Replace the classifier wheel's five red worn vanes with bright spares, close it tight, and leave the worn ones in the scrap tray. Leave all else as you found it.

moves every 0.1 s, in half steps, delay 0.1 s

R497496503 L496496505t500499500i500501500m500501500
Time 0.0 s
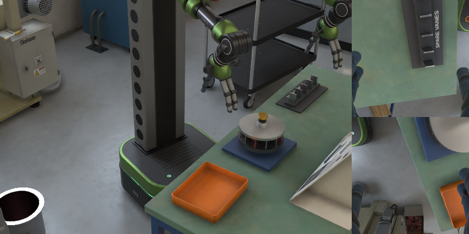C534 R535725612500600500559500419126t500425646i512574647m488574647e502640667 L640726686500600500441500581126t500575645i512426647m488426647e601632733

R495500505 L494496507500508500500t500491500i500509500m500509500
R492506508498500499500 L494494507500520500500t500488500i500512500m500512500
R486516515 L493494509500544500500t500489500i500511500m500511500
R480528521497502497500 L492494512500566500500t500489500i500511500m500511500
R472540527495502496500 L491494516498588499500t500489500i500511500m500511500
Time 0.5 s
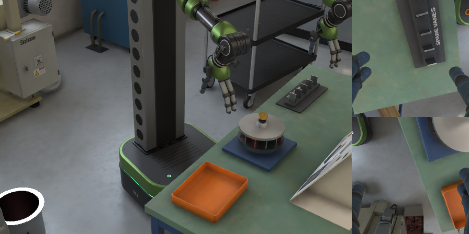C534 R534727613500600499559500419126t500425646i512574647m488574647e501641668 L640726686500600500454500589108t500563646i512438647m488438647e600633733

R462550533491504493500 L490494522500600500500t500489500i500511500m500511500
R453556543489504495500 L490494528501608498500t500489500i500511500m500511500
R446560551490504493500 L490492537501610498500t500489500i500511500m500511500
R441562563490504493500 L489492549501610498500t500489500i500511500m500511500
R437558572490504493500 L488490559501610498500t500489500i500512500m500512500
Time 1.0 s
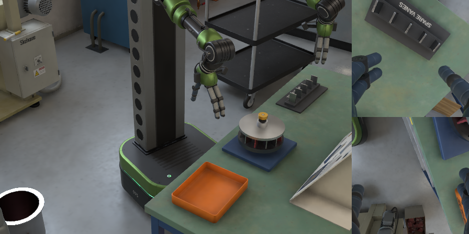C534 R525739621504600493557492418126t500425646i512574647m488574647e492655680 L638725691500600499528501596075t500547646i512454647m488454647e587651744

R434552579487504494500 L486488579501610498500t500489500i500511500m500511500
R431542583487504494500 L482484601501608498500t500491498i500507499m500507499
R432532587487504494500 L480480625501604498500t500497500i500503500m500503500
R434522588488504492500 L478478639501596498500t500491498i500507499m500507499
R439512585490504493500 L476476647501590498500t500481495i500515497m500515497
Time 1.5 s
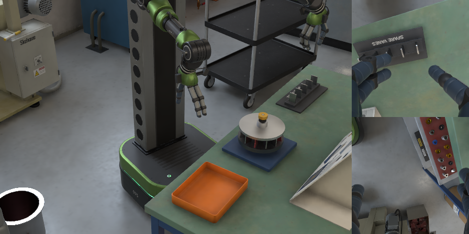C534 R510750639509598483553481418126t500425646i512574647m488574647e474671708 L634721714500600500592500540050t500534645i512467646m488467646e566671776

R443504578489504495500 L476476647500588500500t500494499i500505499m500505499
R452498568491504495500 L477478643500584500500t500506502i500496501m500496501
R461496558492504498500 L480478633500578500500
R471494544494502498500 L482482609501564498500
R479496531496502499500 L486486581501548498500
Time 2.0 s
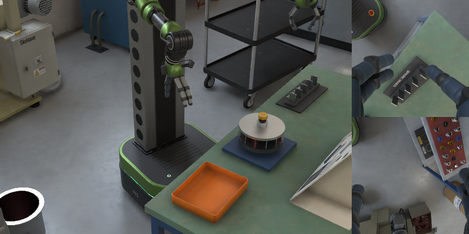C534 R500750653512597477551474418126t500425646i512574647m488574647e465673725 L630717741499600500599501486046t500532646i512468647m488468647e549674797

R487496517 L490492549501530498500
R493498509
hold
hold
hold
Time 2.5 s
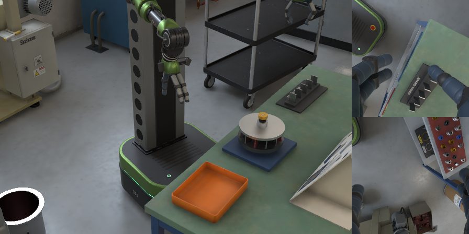C534 R498749655512596476550473418126t500425646i512574647m488574647e463674730 L629715749500600500595500468049t500533646i512467647m488467647e541673802

hold
hold
L499498504
R497498503 L496498505
hold
hold
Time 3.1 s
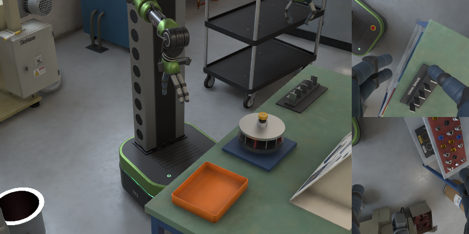C534 R498749656512596476550473418126t500425646i512574647m488574647e463674730 L629715750500600500595500469049t500533646i512467647m488467647e541673802

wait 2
R499504502 L499504502
R499516502e500516500 L499516502e500516500
R499528502e500530500 L499528502e500530500
R498530501e500536500 L498530501e500536500
R498518499 L498518501
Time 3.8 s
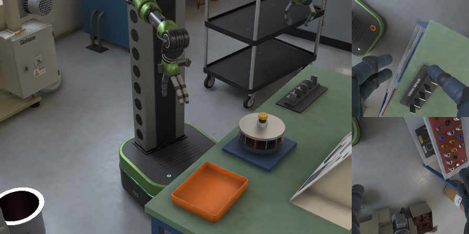C534 R498752656512596476550473418126t500425646i512574647m488574647e463676730 L629718750500600500595500469049t500533646i512467647m488467647e540675802

hold
L499500502
R499500502
hold
R499500502
hold
B503497497
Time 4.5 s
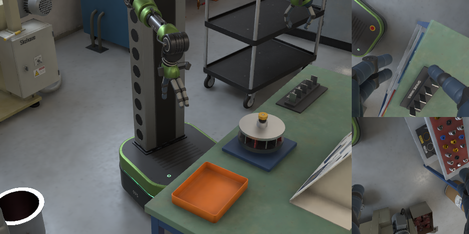C534 R498754656512596476550473418126t500425646i512574647m488574647e463678730 L629720750500600500595500469049t500533646i512467647m488467647e540677802

B509491492
B517484486
B524478481
B530471475
B535465470
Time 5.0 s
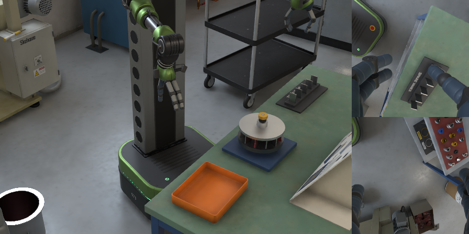C534 R493753648511596475547473416126t500425646i512574647m488574647e460678723 L627720737500600500594500465049t500533646i512467647m488467647e540677792

L497500495 B540460466
B544457463
B547453460
B548451458
B549450457
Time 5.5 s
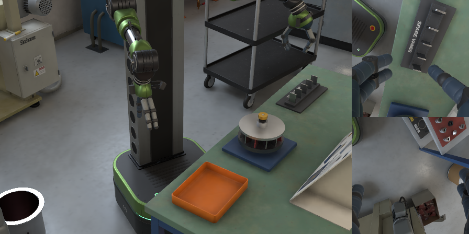C534 R471754619508596474536473411126t500425646i512574647m488574647e448678698 L615720690500600500588500453049t500533646i512467647m488467647e536677756

B549451458
B548452459
B546455461
B543458463
B538462467
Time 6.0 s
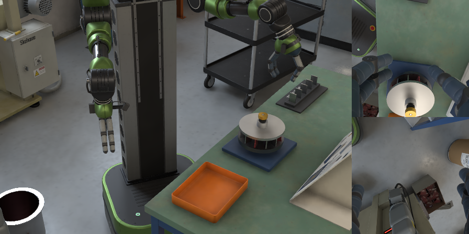C534 R436754586503596473520473406126t500425646i512574647m488574647e426678667 L590720632500600500579500439049t500533646i512467647m488467647e523677708

B533467472
B527473477
B521480482
B514487487
B507494494
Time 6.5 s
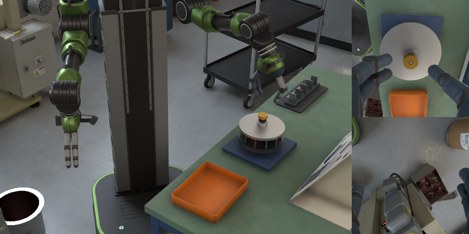C534 R417754572501596473512473404126t500425646i512574647m488574647e415678656 L574720605501600500574500433049t500533646i512467647m488467647e515677689

hold
hold
hold
hold
hold
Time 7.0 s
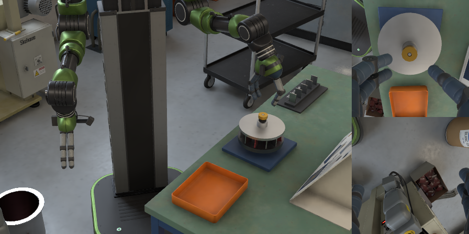C534 R415754571501596473511473404126t500425646i512574647m488574647e414678654 L573720603500600500573500432049t500533646i512467647m488467647e514677687

hold
hold
hold
hold
hold
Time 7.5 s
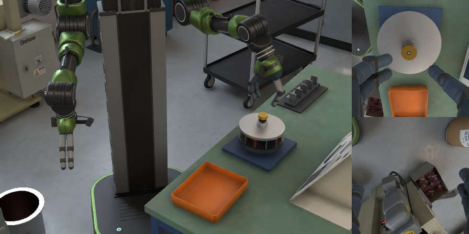C534 R415754571501596473511473404126t500425646i512574647m488574647e414678654 L573720602500600500573500432049t500533646i512467647m488467647e514677686

hold
hold
L499514502500494500500t500499500i500501500m500501500
L499534504500488500500t500492498i500506499m500506499
L499560504500482500500t500496500i500504500m500504500
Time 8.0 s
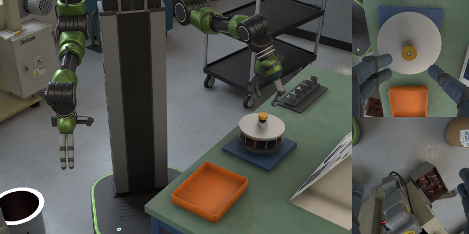C534 R415754571501596473511473404126t500425646i512574647m488574647e414678654 L573721602500600500574500432049t500533646i512467647m488467647e514677686

L499576504500482500500t500496499
L499572504500486500500t500485496i500512498m500512498
L499556502t500497500i500503500m500503500
L499532502t500491501i500510500m500510500
L499514502498498499500t500499501i500502500m500502500
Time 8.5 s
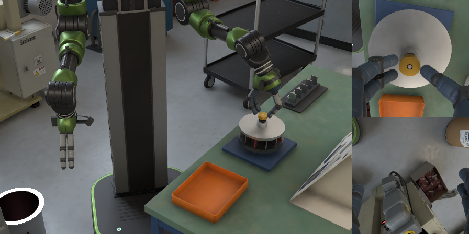C534 R415754571501596473511473404126t500425646i512574647m488574647e414678654 L573734602500600500581500441026t500521643i512477646m488477646e514677687

Lt500497499i500503499m500503499
Lt500493498i500505499m500505499
L499500504500500500500t500492498i500506499m500506499
L499500504500494500500t500491498
L499500504500460500500t500491497i500506498m500506498
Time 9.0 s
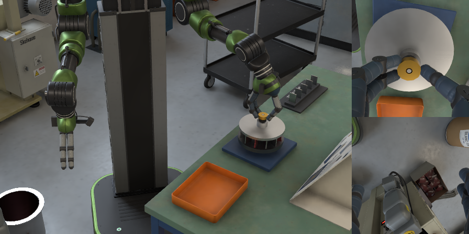C534 R415754571501596473511473404126t500425646i512574647m488574647e414678654 L573736602500600500581500442024t500521645i512480646m488480646e514677687

L499500504500420500500t500490497
L499500504500392500500t500489496i500506498m500507498
L499498502500380500500t500488496m500508498
L499498502500376500500
L499498502502376501500t500487495i500507498m500509497
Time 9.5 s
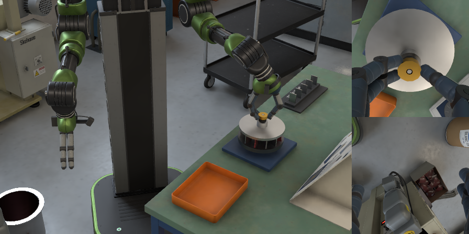C534 R415754571501596473511473404126t500425646i512574647m488574647e414678654 L573736603500600499600500492023t500521645i512481645m488480646e518678682

L498498501502376501500
L498498501502382501500t500489497i500506499m500508498
L498498501502416499500t500497499i500502499m500503499
Lt500501500i500499500m500499500
Lt500502500i500498500m500498500
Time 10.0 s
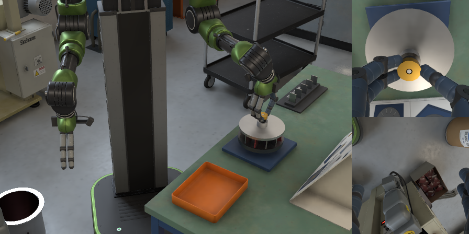C534 R415754571501596473511473404126t500425646i512574647m488574647e414678654 L573736603500600499571500570023t500521645i512481646m488480646e524678669

Lt500503500i500497500m500497500
hold
L499498502500508500500
L499500502500542500500i500498500m500499500
L500500500500580500500t500501500i500498500m500499500
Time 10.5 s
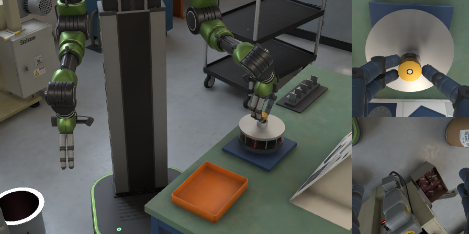C534 R415754571501596473511473404126t500425646i512574647m488574647e414678654 L573736603500600500568500574029t500524645i512478646m488477646e525678668

L499500502500608500500t500501501i500498501
L501498502500618500500
L501496502498622499500i500499501m500499501
L500498500498622499500t500501500i500499500
L500498500498622499500m500499500
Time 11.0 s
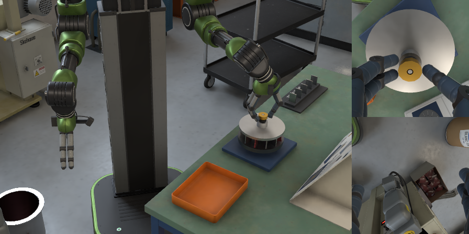C534 R415754571501596473511473404126t500425646i512574647m488574647e414678654 L573736603499600501600501510032t500525646i512476647m488476646e520678679

L500498500498614499500t500496500i500504500m500504500
L502496501496580499500t500495499i500504499m500504499
L502498501496534499500t500485495i500512497m500512497
L501498502498474499500t500496499i500503499m500503499
L499500504498424499500t500488496i500509498m500509497
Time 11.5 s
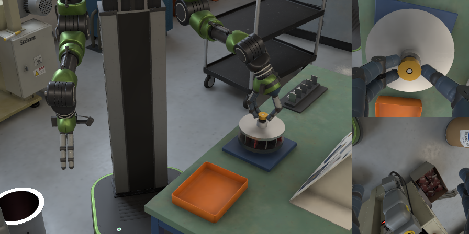C534 R415754571501596473511473404126t500425646i512574647m488574647e414678654 L573736602500600501582501443025t500521645i512480646m488479646e515677686

L499498504498392499500t500482493i500513496m500514495
L499498504501380498500t500482493i500512496m500513496
L499498504501376498500
L499498502501376498500t500485495i500510497m500510497
L499498502500376500500t500486495i500509497m500509497
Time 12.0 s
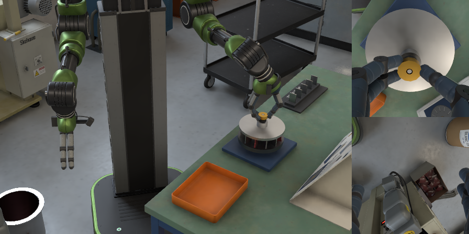C534 R415754571501596473511473404126t500425646i512574647m488574647e414678654 L573736603500600500599500511021t500520644i512482645m488481645e519678680

L499498502502384501500t500490497i500506498m500507498
L499498502502418501500t500497499i500502499m500502499
L498498501502464501500t500501500i500499500m500499500
L498498501502528501500t500502500i500498500m500498500
L499498502500578500500t500503500i500497500m500497500
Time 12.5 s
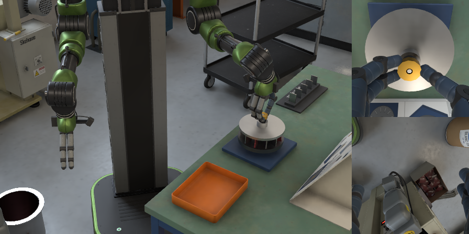C534 R415754571501596473511473404126t500425646i512574647m488574647e414678654 L573736603500600500568500573023t500521645i512481646m488480646e524678669

L499498502500608500500i500498500m500498500
L499498502500618500500
L500498500500622500500
L500500500498622499500
L500500500498622499500i500499500m500499500
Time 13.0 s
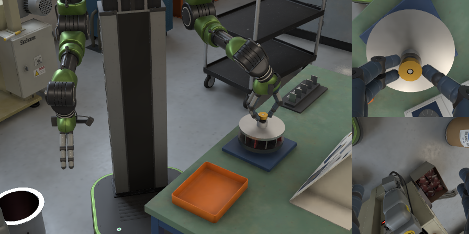C534 R415754571501596473511473404126t500425646i512574647m488574647e414678654 L573736603499600501600501501029t500524645i512478646m488478646e519678681

L500498500497616497500t500498501i500502501m500502501
L502496501497582497500t500497500i500501500m500501500
L501498502497536497500t500487496i500510498m500510498
L499498502498472499500t500476489i500519493m500519493
L499500504499424502500t500483493i500515495m500514495
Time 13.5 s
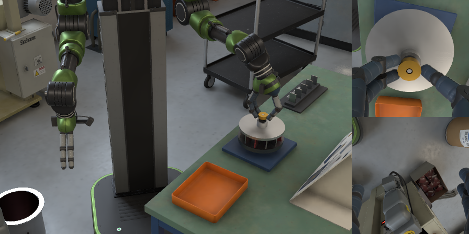C534 R415754571501596473511473404126t500425646i512574647m488574647e414678654 L573736602500600501582500443025t500521645i512479646m488480646e515677687

L499498502499392502500t500486495i500511496m500510497
L499498502498380499500
L499498504501376498500t500485495i500512496m500510497
L499498504501374498500i500513496m500511496
L498498501501374498500
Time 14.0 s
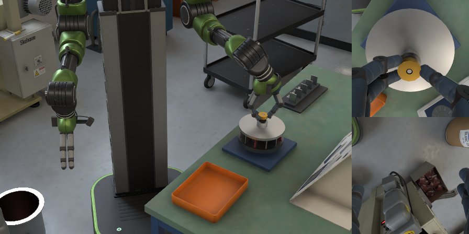C534 R415754571501596473511473404126t500425646i512574647m488574647e414678654 L573736603499600499600501510021t500520644i512481646m488482646e519678680

L498498501502382499500t500486495i500511497m500510497
L499498502502418501500
L499498502502456501500t500488496i500510497m500508498
Li500510497
Lt500489496i500509497
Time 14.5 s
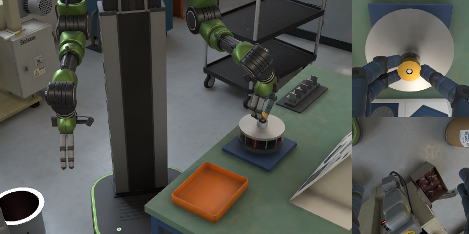C534 R415754571501596473511473404126t500425646i512574647m488574647e414678654 L573736603500600500567500574022t500520644i512481646m488482646e525678668

Lt500490497m500507498
hold
Li500508498
Lt500490497
L500500500
Lt500491497m500506498
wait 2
Lt500495499i500504499m500503499
L500500500500508500500t500499500i500500501m500500501
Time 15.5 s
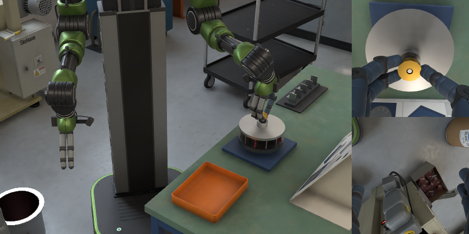C534 R415754571501596473511473404126t500425646i512574647m488574647e414678654 L573736603500600500567500574022t500520644i512481646m488482646e525678668

L500500500500542500500t500501500i500498500m500498500
L500500500500580500500t500503500i500497500m500497500
L499500502500608500500m500497500
L499498502498618499500
L499498502498622499500i500499500
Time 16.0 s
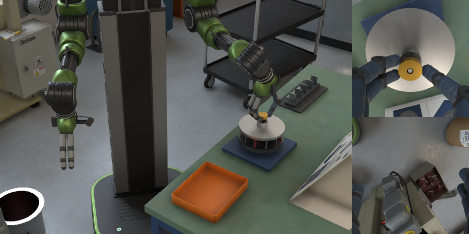C534 R415754571501596473511473404126t500425646i512574647m488574647e414678654 L573736602499600501593500536029t500524645i512478646m488479646e522678673

L499498502498622499500m500499500
L499498502498622499500t500501500i500498500m500497500
L500498500497614497500t500497501i500503500m500502500
L502498501497580497500t500497499i500503499
L502498501497534497500t500486496i500512497m500512497
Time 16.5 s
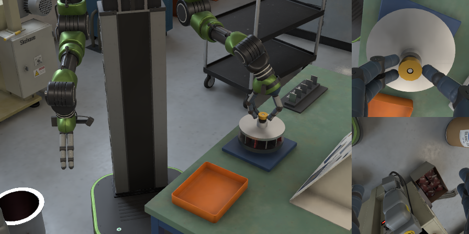C534 R415754571501596473511473404126t500425646i512574647m488574647e414678654 L573736602500600501587501451029t500524645i512478646m488478646e516678685

L499498502498472499500t500475489i500520493m500520493
L499498504499424502500t500482493i500517495m500516495
L499498504499392502500t500488496i500512496m500510497
L499498504500380500500t500490497i500510497m500507498
L499498504501376498500
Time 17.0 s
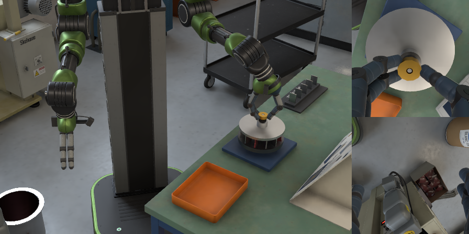C534 R415754571501596473511473404126t500425646i512574647m488574647e414678654 L573736602499600500599501483021t500520644i512481646m488483646e517678684

L499498502501376498500
L499498502501376498500
L499498502502384501500t500494498i500505499m500504499
L499498502502418501500t500498500i500502500m500501500
L499498502502464501500t500501500i500499500m500499500
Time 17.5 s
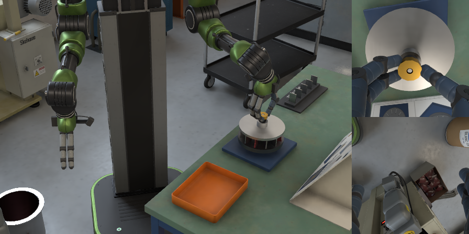C534 R415754571501596473511473404126t500425646i512574647m488574647e414678654 L573736603500600500571500570023t500521644i512480646m488482646e524678669

L498498501500528500500t500502500i500498500m500498500
L498500501500578500500t500503500i500497500m500497500
L498500501500608500500
L499498502500620500500
L501498502500622500500
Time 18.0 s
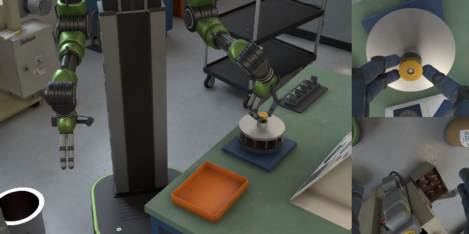C534 R415754571501596473511473404126t500425646i512574647m488574647e414678654 L573736602500600500593500537029t500524645i512477647m488479646e522678674

L502498501500622500500
L500498500498622499500i500499500m500499500
L500498500497616497500t500497501i500503500m500501500
L502498501497582497500
L501498502497536497500t500501500i500501500m500501500
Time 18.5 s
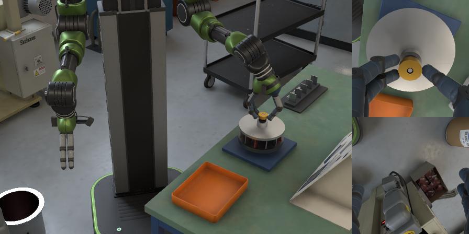C534 R415754571501596473511473404126t500425646i512574647m488574647e414678654 L572736602499600501587501451029t500524645i512478647m488479646e516678685

L499498502498472499500t500494498i500505499m500505499
L499498502498422501500t500488495i500510497m500511497
L499498502498392499500t500482493i500514495m500514495
L501498502500380500500m500514496
L499498502501378498500t500485495i500510497m500512496
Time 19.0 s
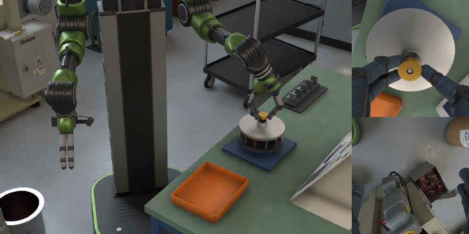C534 R415754571501596473511473404126t500425646i512574647m488574647e414678654 L573736602499600500600501492022t500521644i512482646m488482646e518678682

L499498502500376500500t500486495
L499498502501376498500i500509497
L499496502502382501500t500490497i500507498m500509497
L499496502502418501500t500497499i500502499m500503499
L499498502502464501500t500501500i500499500m500499500
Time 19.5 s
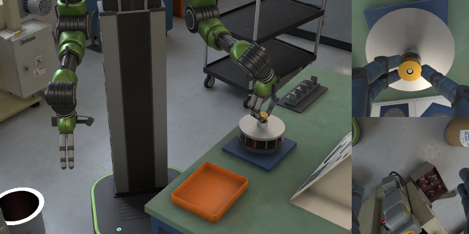C534 R415754571501596473511473404126t500425646i512574647m488574647e414678654 L573736603500600499575500566022t500521644i512482646m488482646e523678671

L499498502502528501500t500502500i500498500m500498500
L499498502500576500500t500502500i500497500m500497500
L499498502500608500500m500498500
L499498502500620500500t500501500
L500498500500622500500i500499500m500499500
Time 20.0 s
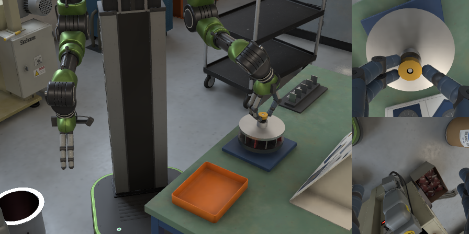C534 R415754571501596473511473404126t500425646i512574647m488574647e414678654 L573736602499600500593500537029t500524644i512479646m488478646e522678674

L500500500498622499500t500499500m500499500
L500500500498622499500t500500501i500498500m500498500
L499498502497616497500t500498501i500502501m500502501
L502496501497582497500t500500501i500499501m500499501
L501498502497536497500t500493498i500506499m500507499
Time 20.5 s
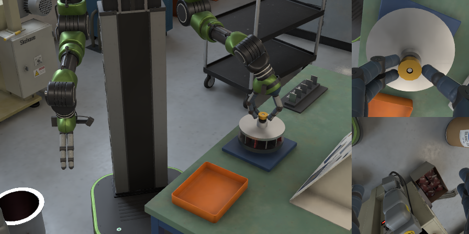C534 R415754571501596473511473404126t500425646i512574647m488574647e414678654 L573736602499600501587501451029t500524645i512478646m488478647e516678685

L499498502498472499500t500498500i500502500m500502500
L499500504500422500500t500492498i500507498m500508498
L499500502500392500500t500487495i500511496m500511496
L499500502500380500500t500489496i500508497m500508497
L499498502500378500500t500489497i500508498m500507498
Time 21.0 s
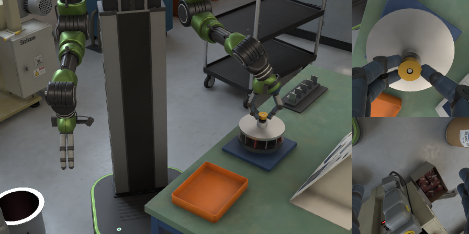C534 R415754571501596473511473404126t500425646i512574647m488574647e414678654 L573736602500600500599500483022t500520644i512481646m488482646e517678684

L499498502500376500500t500490497
L499498502501376498500
L499498502502384499500t500493498i500506499m500505499
L499498502502418501500t500498499i500502499m500502499
L499498502502464501500t500501500i500499500m500499500
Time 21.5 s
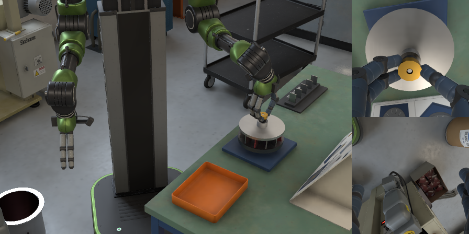C534 R415754571501596473511473404126t500425646i512574647m488574647e414678654 L573736603501600500575500566022t500521645i512480646m488482646e523678671

L500498500499526502500t500502500i500498500m500498500
L500498500500576500500t500503500i500497500m500497500
L499498502500608500500i500497500m500497500
L498500501500620500500t500502500
L499500502500622500500
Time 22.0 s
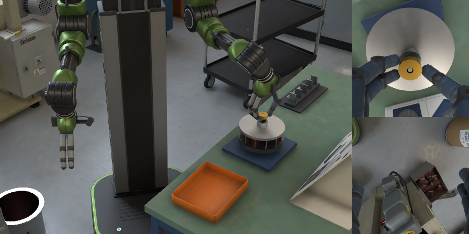C534 R415754571501596473511473404126t500425646i512574647m488574647e414678654 L573736602499600500596500528030t500524645i512477646m488478646e521678676

L499500502500622500500m500498500
L499498502498622499500i500499500m500498500
L500498500497616497500t500497500i500504500m500502500
L502496501497582497500
L502498501497536497500t500496500
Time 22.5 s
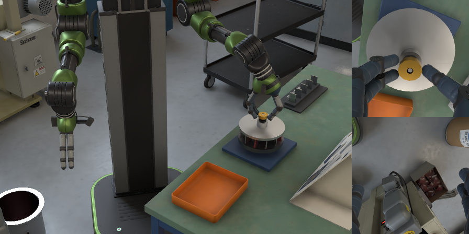C534 R415754571501596473511473404126t500425646i512574647m488574647e414678654 L573736602500600501587501451029t500524645i512477646m488478646e516678685

L499498502498472499500t500493498i500505498m500506498
L499500502499424502500t500486495i500512496m500511496
L499500502499392502500i500511497m500510497
L499498502500380500500
L499498504501376498500t500486495i500510497m500508498
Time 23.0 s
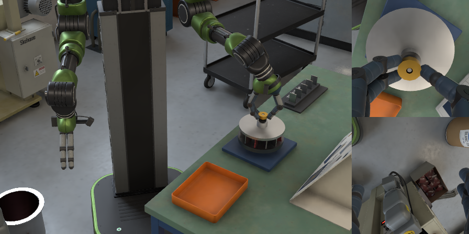C534 R415754571501596473511473404126t500425646i512574647m488574647e414678654 L573736602499600500599501483022t500520644i512480646m488482645e517678684

L499498504501376498500t500485494i500511496m500509497
L497498503501376498500t500486495
L497498503502384501500t500485495m500510497
L498498501502418501500
Lt500486495i500510497m500509497
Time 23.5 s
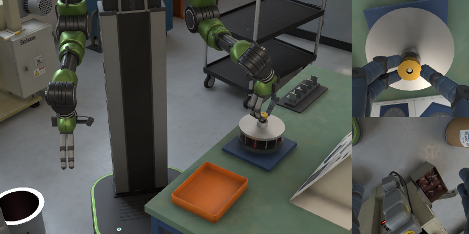C534 R415754571501596473511473404126t500425646i512574647m488574647e414678654 L573736603500600499575500566022t500520644i512481646m488482645e523678671

L498498501502486501500
Lt500487496m500508498
hold
Lt500491497i500507498m500506498
Lt500497499i500502499m500502499
L498498501500508500500t500501500i500499500m500499500
L498500501500542500500t500502500i500498500m500498500
